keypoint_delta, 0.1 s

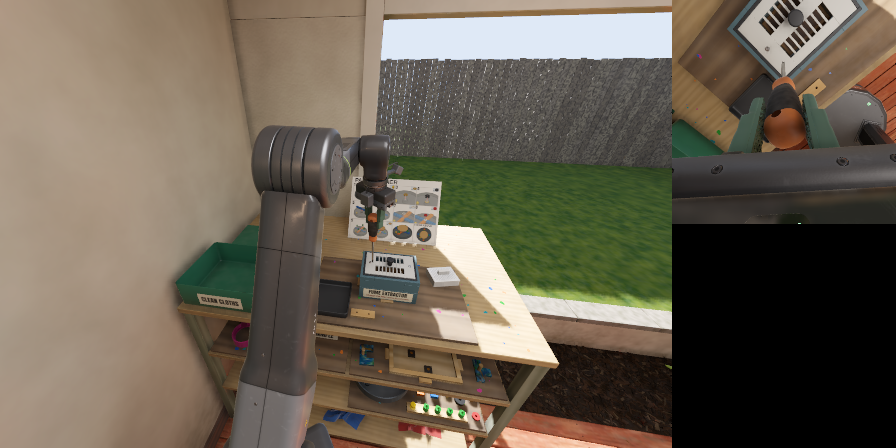R 118 405 684, 7 99 9, 66 3 -75, 33. Camera 1577, 0 52 86, 100 0 0

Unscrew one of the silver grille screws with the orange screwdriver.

R503498513521499502472502490
